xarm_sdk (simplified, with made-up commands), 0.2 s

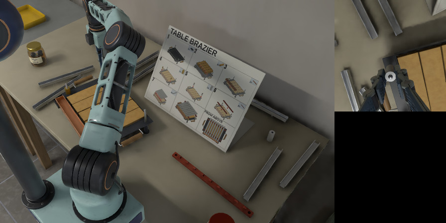R 439 495 123, 0 0 -100, -20 -98 0, 20. Base. Camera -159 -428 963, 51 47 -72, 68 -73 1
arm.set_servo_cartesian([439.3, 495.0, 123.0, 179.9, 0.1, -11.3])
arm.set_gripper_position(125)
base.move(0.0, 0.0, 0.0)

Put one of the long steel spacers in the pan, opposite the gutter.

arm.set_servo_cartesian([439.3, 495.0, 108.0, 180.1, 0.1, -11.3])
arm.set_gripper_position(58)
base.move(0.0, 0.1, 0.0)
